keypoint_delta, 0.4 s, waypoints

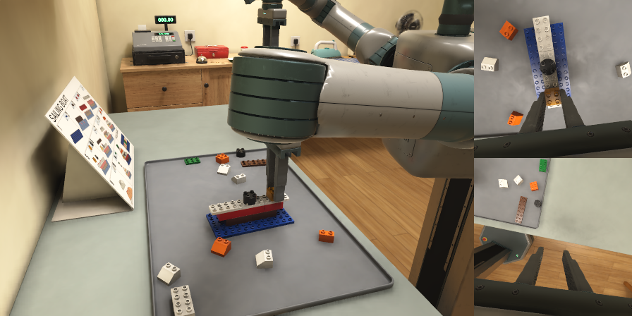R 110 203 1200, 0 100 0, -32 0 95, 43. L 91 424 718, 0 100 0, -32 0 95, 31. Camera 1295, 0 42 91, 100 0 0

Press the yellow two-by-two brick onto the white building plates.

R499500499500501501501500501 L500500498495500511505500489
